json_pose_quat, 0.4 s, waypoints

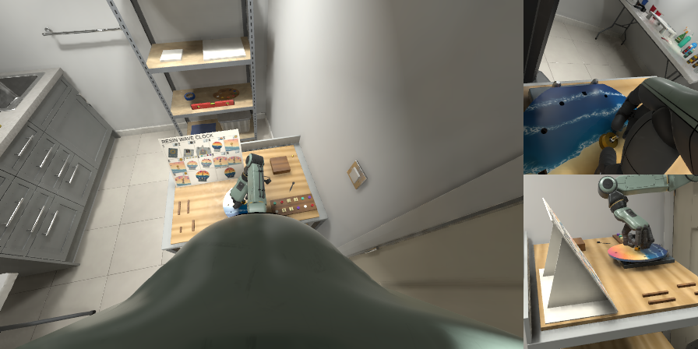R 493 82 61, 0 0 -100, -71 70 0, 16, tips 22 32 128, 23 81 130, 8 53 89, -13 49 80. Base. Camera 99 -3 968, 53 -2 -85, -4 -100 0
{"arm": {"position": [0.493, 0.082, 0.061], "rotation": [0.002, -0.385, 0.923, -0.002], "gripper": 0.016, "thumb": [0.022, 0.032, 0.128], "index": [0.023, 0.081, 0.130], "middle": [0.008, 0.053, 0.089], "ring": [-0.013, 0.049, 0.080]}, "base": [0.000, 0.000, 0.000]}

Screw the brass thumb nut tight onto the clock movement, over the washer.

{"arm": {"position": [0.492, 0.082, 0.061], "rotation": [0.001, -0.384, 0.923, -0.003], "gripper": 0.007, "thumb": [0.022, 0.036, 0.128], "index": [0.023, 0.072, 0.130]}}
